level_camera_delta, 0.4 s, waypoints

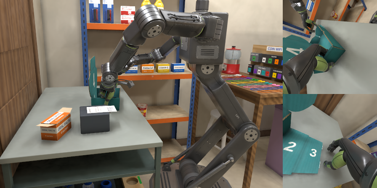R -198 343 1433, -13 99 2, -98 -14 17, 42, tips 14 18 125, 23 75 125, 7 75 126, -10 40 67, -21 39 60. L -172 349 1063, -32 95 2, -6 0 -100, 3, tips 17 -36 125, 24 -56 125, 5 -54 124, -10 -43 54, -22 -41 51. Base. Camera 372, 0 26 97, 100 -2 0

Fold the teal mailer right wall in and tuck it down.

R500514496500502500501t500500500m500500500r500500501l500501501 L502514500501500497498t502471487i498511495m500510495r500501504l501500500 B500500500
